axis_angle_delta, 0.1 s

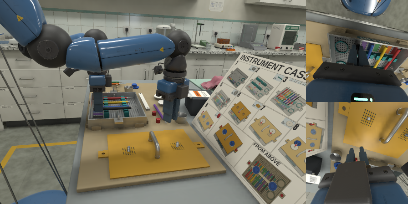R 598 -176 69, 0 0 -100, -87 -49 0, 18. L 376 -45 55, 0 0 -100, -1 100 0, 9. Base. Camera 395 -731 355, 23 90 -38, 97 -23 6

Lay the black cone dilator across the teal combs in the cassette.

right position: 0.0 0.0 0.0
left position: 0.1 0.1 -0.9; rotation: -0.53 -0.85 0.04 0.1; gripper: 0.0
base: 0.0 0.0 0.0
